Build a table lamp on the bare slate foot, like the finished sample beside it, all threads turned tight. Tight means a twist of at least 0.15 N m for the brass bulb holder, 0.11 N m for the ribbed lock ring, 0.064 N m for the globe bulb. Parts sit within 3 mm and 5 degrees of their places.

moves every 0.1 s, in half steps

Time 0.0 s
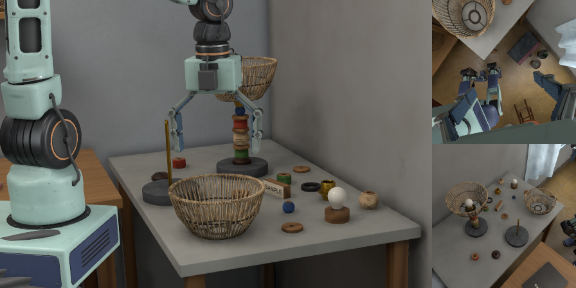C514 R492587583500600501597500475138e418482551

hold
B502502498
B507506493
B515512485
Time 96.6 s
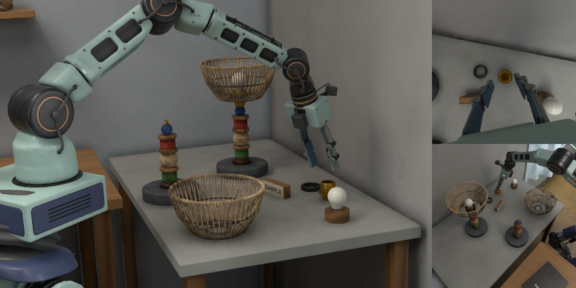C514 R559626699526593526571500429057e461525666

R507506500
hold
hold
hold
hold
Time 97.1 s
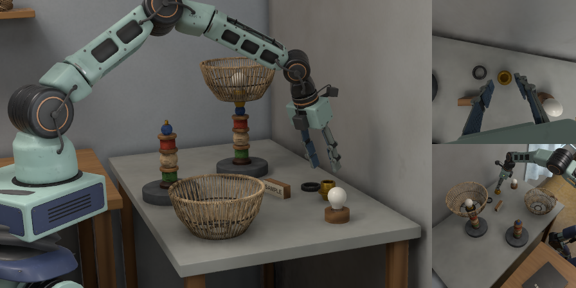C514 R559626699527593527571500429057e462526666

hold
hold
R504516505
R508536509
R511554513
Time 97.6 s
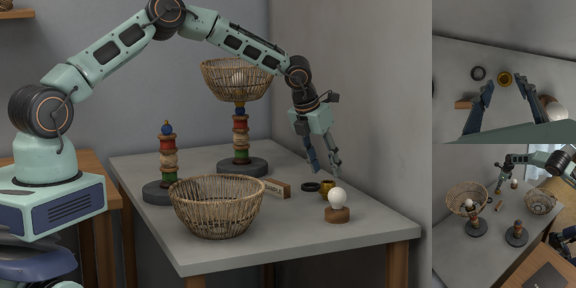C514 R561631701527593526571500429057e463528667

R511558513e521544513
R508548509
R505532504
R502514501
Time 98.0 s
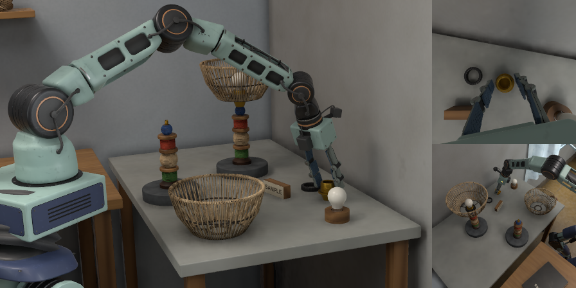C514 R562640702527593526571500429057e467536669

hold
hold
R500500500500500500474
hold
R500500500
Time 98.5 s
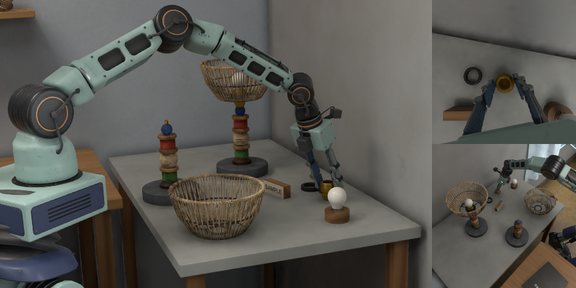C514 R562641702527593527571500429045e467536669

hold
hold
hold
hold
R500498500500500500490
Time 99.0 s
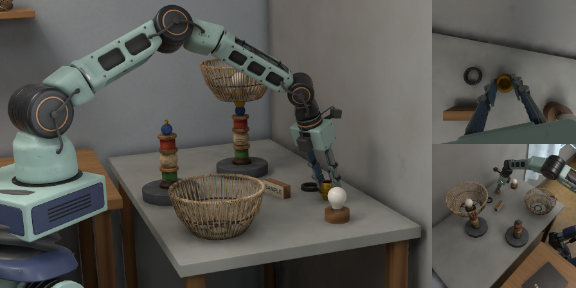C514 R562641702527593527571500429038e467536669

hold
hold
R500500500
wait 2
R498480499
R492458501500496500500
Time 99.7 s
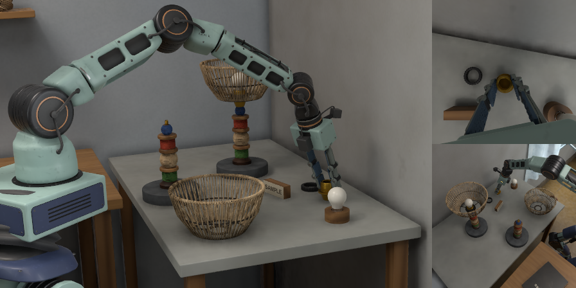C514 R562641702527593527571500429038e466535669

R465440507500484500500
R439436512499470502500
R419436515499460502500
R408442517500458503500
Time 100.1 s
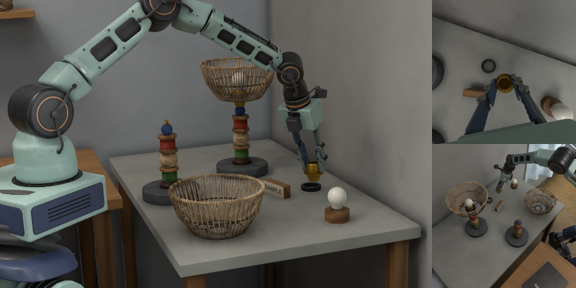C514 R550626704521593531583499445038e459521665

R403446518500458503500e453434480
R401448516499456502500e450440483
R403450518499456502500
R403450518500458503500
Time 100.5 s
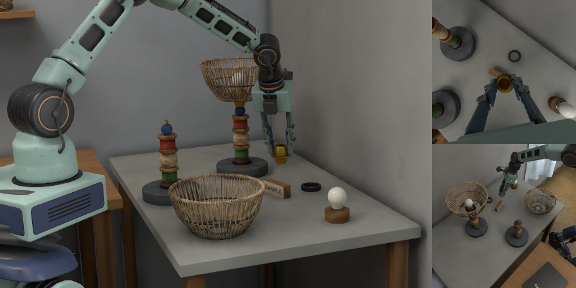C514 R529615708511593536596499474038e449507660

R401450516500458503500
R400450518499456502500
R403448518499456502500
R403448518499458502500
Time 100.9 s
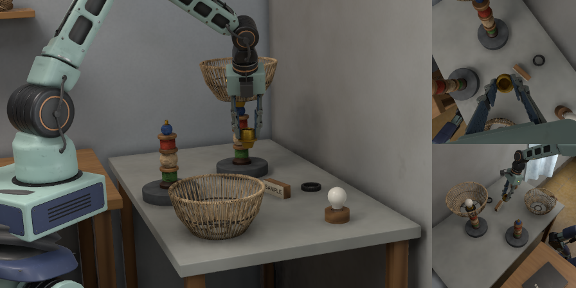C514 R508604711499593538600499505038e438497654

R404450516500458503500
R401450516500456503500
R403450518499458502500
R403450518499458502500
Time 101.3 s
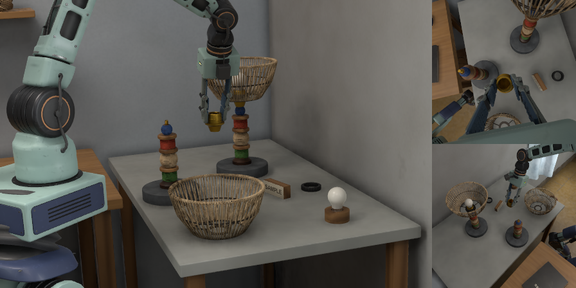C514 R486593715487593535593499536038e428490648

R404450516499458502500
R407450516500458503500
R412452515500460503500
R423458513499466502500
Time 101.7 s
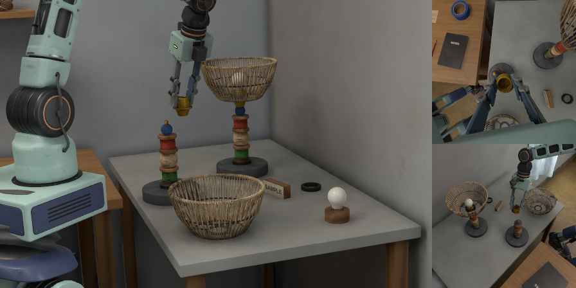C514 R466582717477593529578500563038e420487643

R442470512499478502500
R464482508
R483490503502498501500
hold
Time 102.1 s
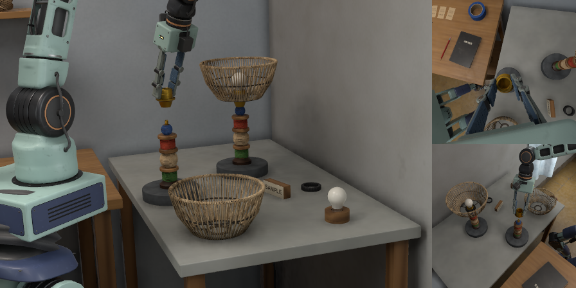C514 R457577719474593526571500571038e417485641

hold
R502500501
hold
hold
hold
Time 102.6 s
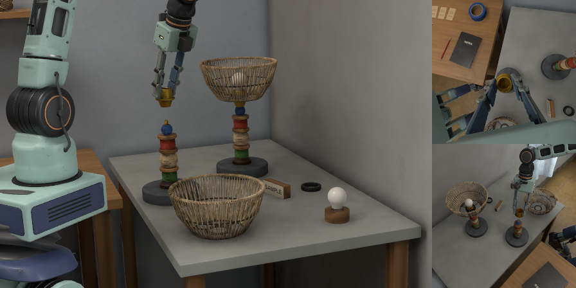C514 R457577719474593527571500571038e417485641

R502516501
R502532501
R502536501
R500532500
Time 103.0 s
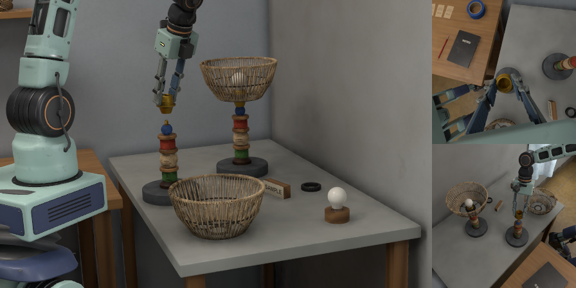C514 R457582719473593527571500571038e418486643

R500524500
R500516500
R498508499
R498504499
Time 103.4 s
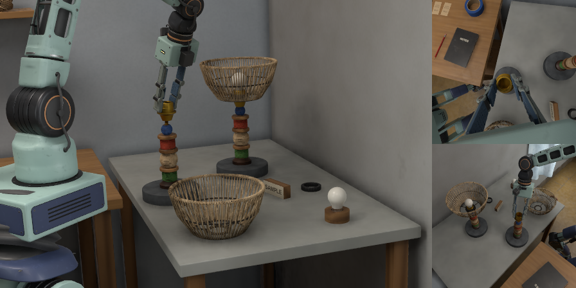C514 R457587719474593527571500571038e419487644

R500502500
hold
hold
R500490500
R500476500
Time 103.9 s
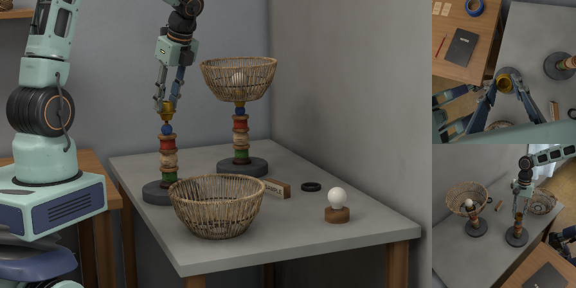C514 R457586719474593527571500571038e419486644

R500464500
R498460499
R498466499
R498478499
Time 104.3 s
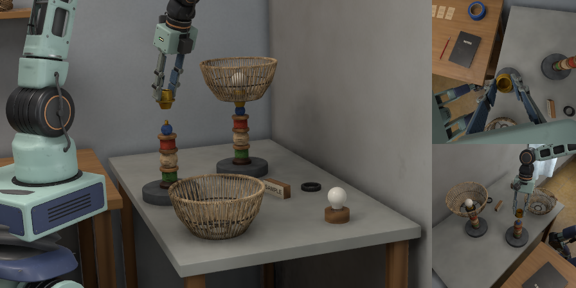C514 R457578719474593527571500571038e417485641

R500490500
hold
hold
hold
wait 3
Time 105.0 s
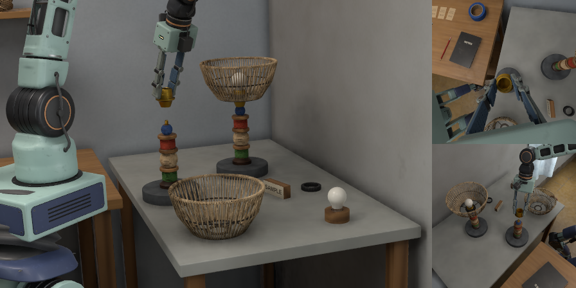C514 R457577719474593527571500571038e417485641

R500516500
R500532500
R502536501e503506517
R500530500
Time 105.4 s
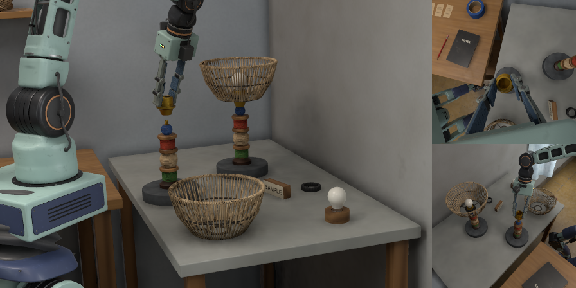C514 R457584719473593527571500571038e418486643

R500522500
R501514498
R501510498
R498506499
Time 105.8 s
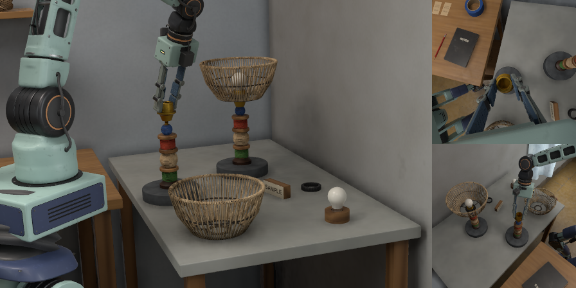C514 R457587719474593527571500571038e418487644

hold
hold
R500506500
R500510500
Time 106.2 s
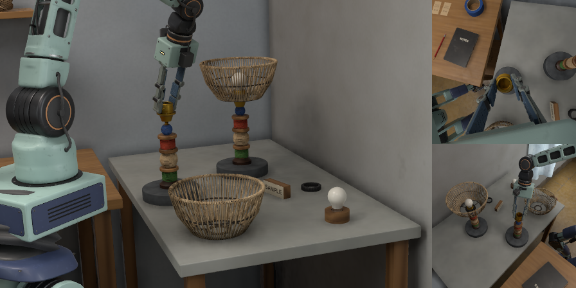C514 R457587719474593527571500571038e419487644

hold
hold
hold
R500502500
R500504500
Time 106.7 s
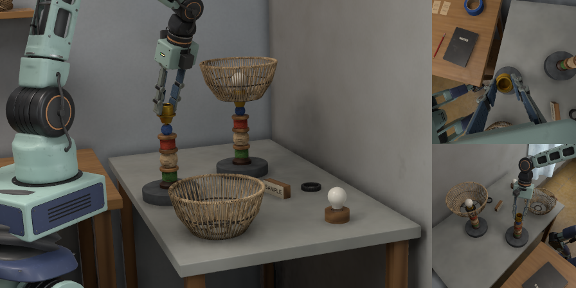C514 R457588719474593527571500571038e419487645

hold
hold
hold
R502502497500500500516
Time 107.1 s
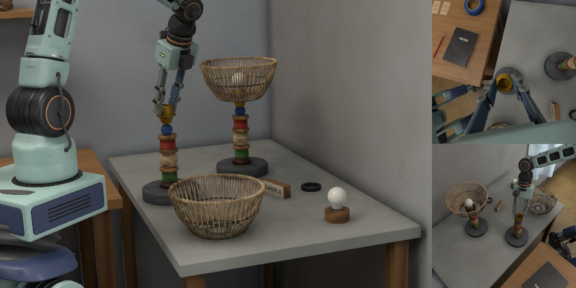C514 R457588720474593527571500571038e419487645

hold
hold
hold
R499500502
hold
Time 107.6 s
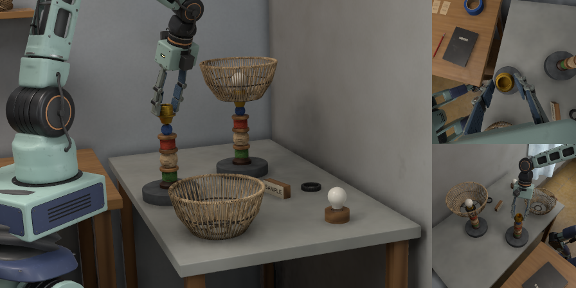C514 R457589719474593527571500571054e419487645

R498498503493476492500
R496494505484436478500
R497494508481408466500
R496496505484400458500
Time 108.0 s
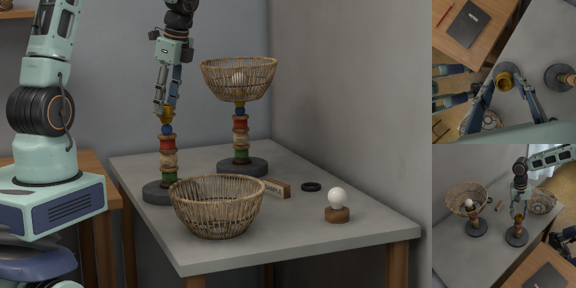C514 R457588720481598508536499593054e419489650

R499498502493396462500
R499502502501388476500
R500504500502390487500
R500502500502398497500
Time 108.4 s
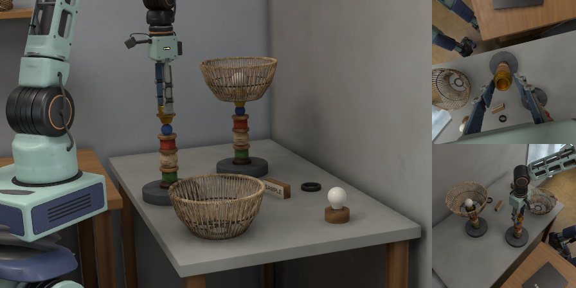C514 R456588720499600500466500594054e416488649

R500500500500422500478
R502500501500464500500
hold
R500500500500500500500
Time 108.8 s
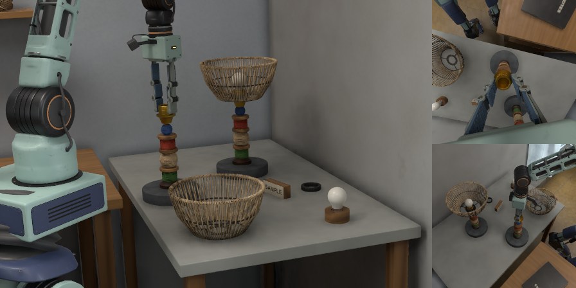C514 R457588720500600499428501570038e417488648

R496502502502500501500
hold
hold
R495500504500502500490
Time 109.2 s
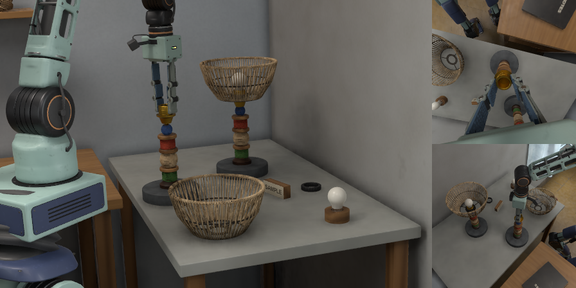C514 R457588720500600500428500569038e417488648

hold
hold
hold
hold
R495500504502550501500
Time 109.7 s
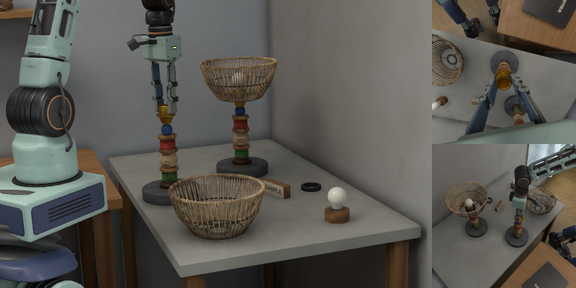C514 R457588720501600500428501570038e417488648

R496500502502598501500
R495500504502614501500
R495500504502616501500
R495500504502618501500e483502510
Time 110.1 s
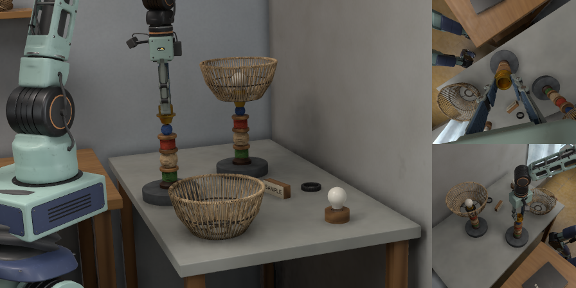C514 R457588720500600499509501600038e416488649

R496500505503618500500
R496500505501618498500
R496500505501618498500
R496500505503618500500
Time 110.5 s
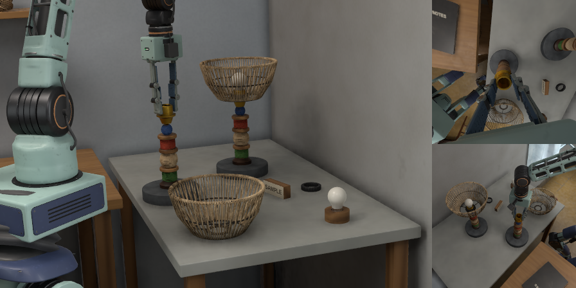C514 R457588719500600499582501558038e413488651

R496500505503618500500
R498500506503618500500
R498500506501618498500
R498500506501618498500
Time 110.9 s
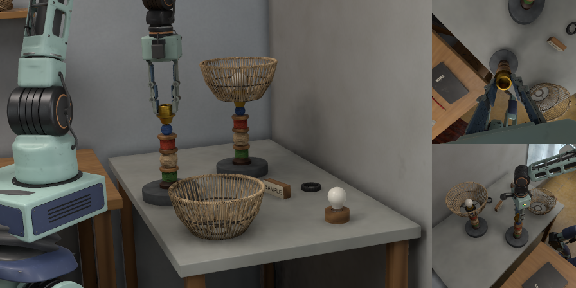C514 R457589719499600499597500474038e411488653

R499500504502616497500
R499500504502616497500
R501500506501618498500
R501500506501620498500e481502513
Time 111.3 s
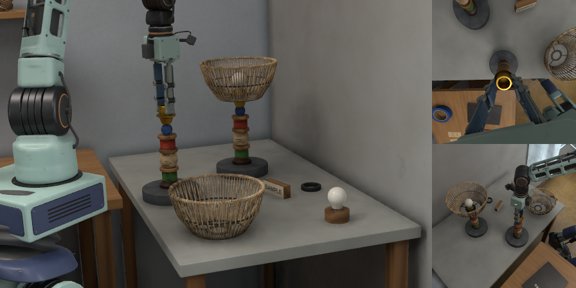C514 R456589720499600500553500415038e408489654

R501500506501618498500
R502500504501618498500
R500498503501618498500
R500498503500618497500
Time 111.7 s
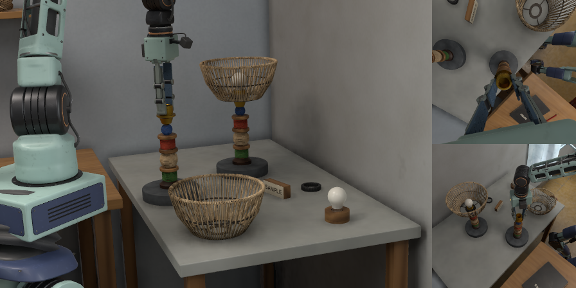C514 R456589720499600500458499409038e405489656

R500498503500618497500
R502498501501616498500
R502498501501616498500e477508515
R502498501502614497500
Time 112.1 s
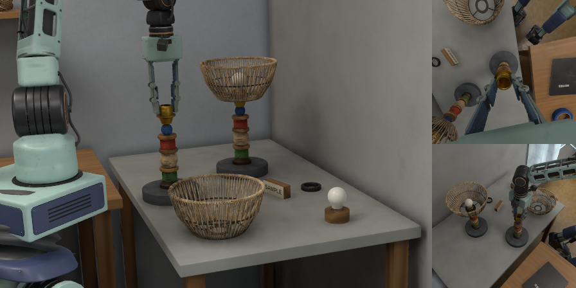C514 R456589720499600500403499474038e401491659

R500498500501614496500
R500498500501616498500
R500498500501608498500
R500498500500566497500
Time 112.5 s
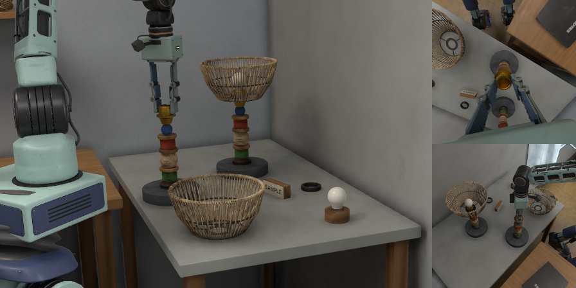C514 R457589720500600500414500552038e396493663

hold
R500498500500502500500
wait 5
R499496502
hold
hold
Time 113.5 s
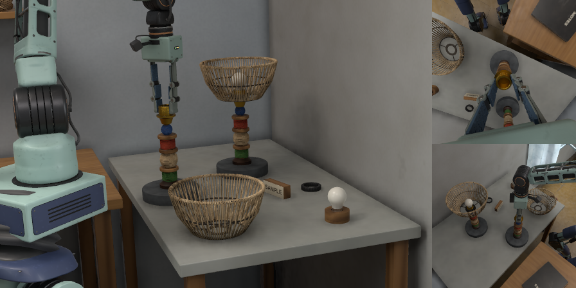C514 R457589720500600500416500555038e395493663

R499496502500500500511
hold
hold
hold
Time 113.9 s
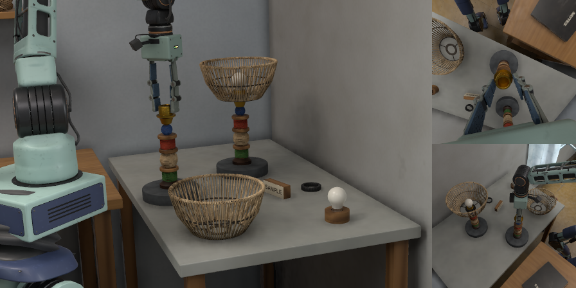C514 R456588720500600500416500555049e395493663

R500500497500474500500
R500502497500428500500
R500502500499396502500
R500500500497388500500
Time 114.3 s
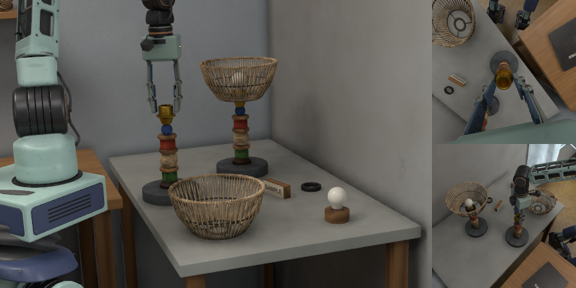C514 R456589720500600500400500501049e398491661

R500500500500386500500e517492487
R500500500500384500500
R499500502499384502500
R500500500499386502500
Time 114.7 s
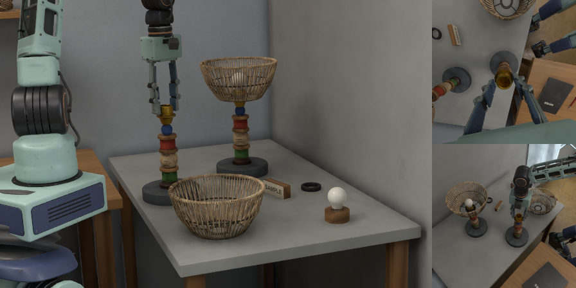C514 R456589720500600500435500424049e402490658

R500500500500384500500
R500500500500386500500
R500500500499386502500
R500500500499384502500
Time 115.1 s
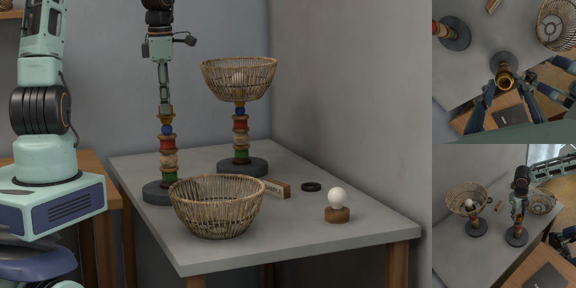C514 R456588720500600500516500401049e406489655

R500500500499384502500
R500500500499384502500
R500500500499386502500
R500500500500384500500
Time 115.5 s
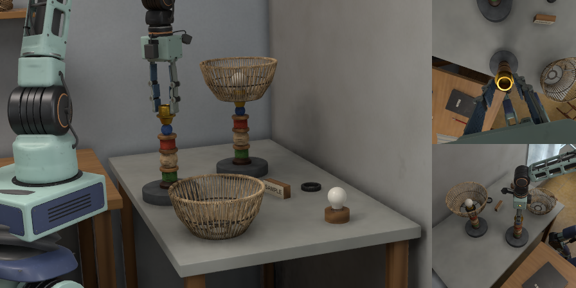C514 R456588720500600500586500449049e409488653

R499500502502386501500e506500495
R500500500499384502500
R500500500499384502500
R500500500500386500500
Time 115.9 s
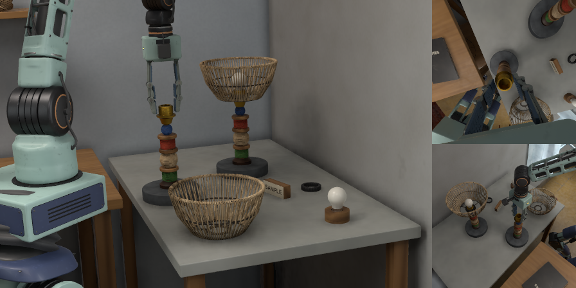C514 R456588720500600500594500534049e412488652

R500500500500386500500
R500500500500386500500
R500500500499384502500
R500500500499384502500
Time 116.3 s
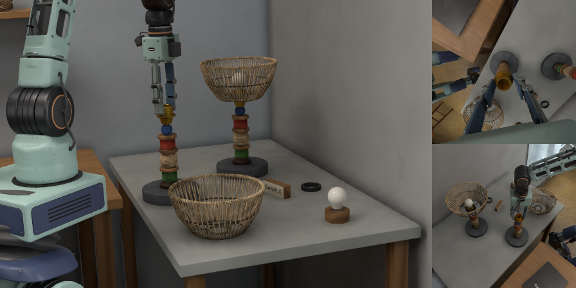C514 R456588720500600500545500589049e414488650

R500500500500384500500
R500500500502384501500
R500500500500386500500
R500500500500384500500e504500498
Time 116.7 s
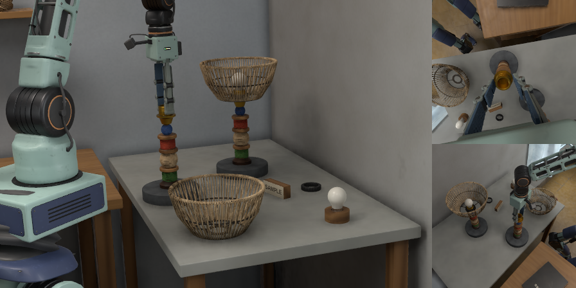C514 R456588720500600500450500587049e416488649

R499500502499410502483
R500500500500458500500
hold
hold
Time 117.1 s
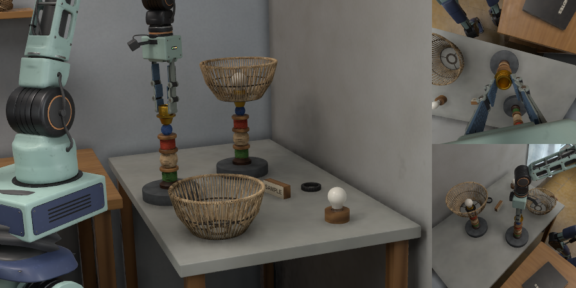C514 R457588720500600500427500569038e417488648

hold
hold
hold
R496500502502500501490
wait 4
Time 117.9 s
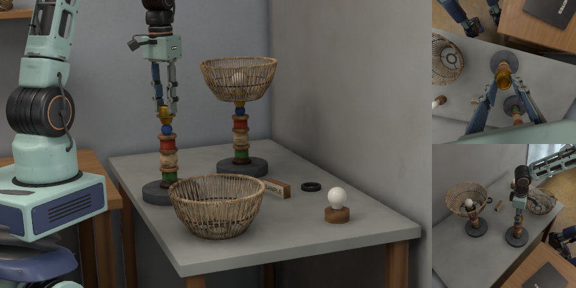C514 R457588720500600500427500568038e417488648

R496500502500550500500
R496500502500598500500
R496500502502616501500
R496500502500618500500
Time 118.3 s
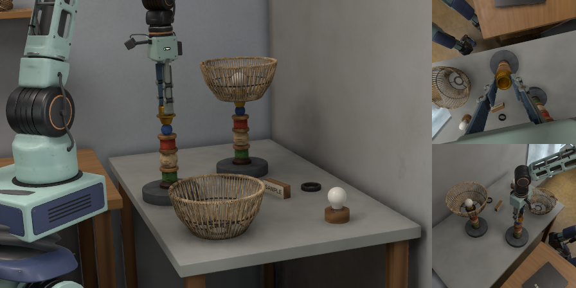C514 R457588720500600500475500597038e416488649

R496500502500618500500
R496500502500618500500
R496500505500618500500
R496500505501618498500
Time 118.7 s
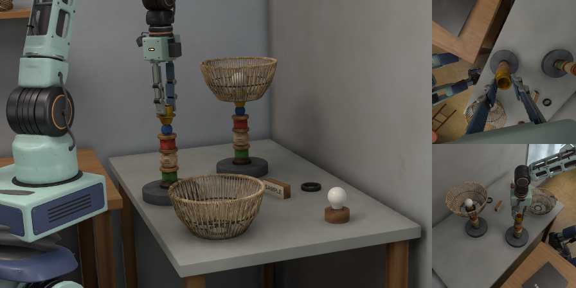C514 R457589719500600499558501581038e414488650

R496500505501620498500
R496500505503618500500
R498500503503618500500e482500507
R499500504501618498500
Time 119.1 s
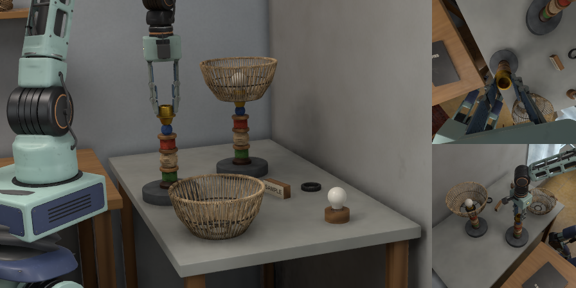C514 R457589719499600499600501507038e411488652

R499500504501620498500
R499500504502618497500
R499500504502618497500
R499500504501618498500
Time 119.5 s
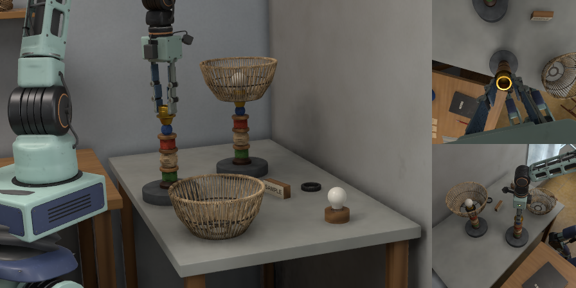C514 R456589720499600500569500427038e409488653

R499500504501618498500
R500500503501618498500
R500500503501618498500
R500498503501618498500e479504515
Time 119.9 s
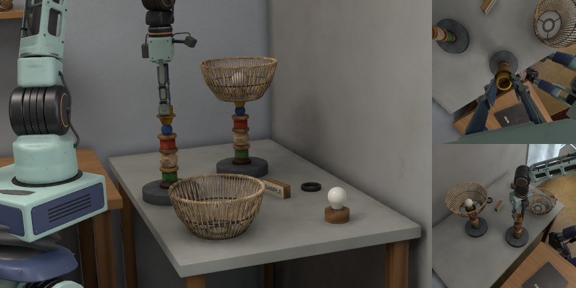C514 R456589720499600500488500401038e406489655

R500498503501618498500
R502498501501616498500
R502498501501618498500
R502498501501614498500
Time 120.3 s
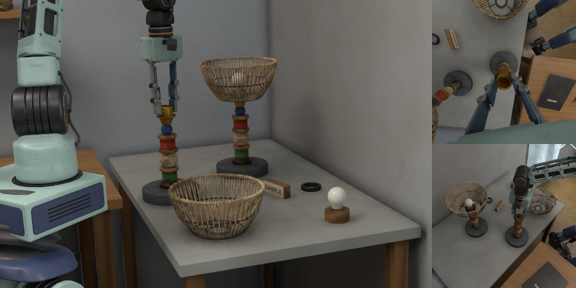C514 R456589720499600500422499437038e402490658

R500498500500616497500
R500498500500616497500
R500498500500616497500
R500498500501608498500e470514520
